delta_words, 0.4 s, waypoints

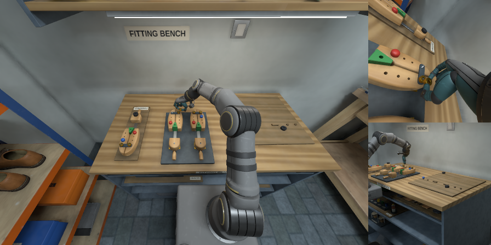R -21 544 567, 0 100 0, -89 0 45, 6, tips 14 25 90, 15 50 92, 5 38 53. Base. Head 0 49. Camera 623, 0 76 65, 100 0 0

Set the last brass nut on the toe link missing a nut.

R right 0 tipaway 0 close 6t501504499i501495498m500500500 B500551501
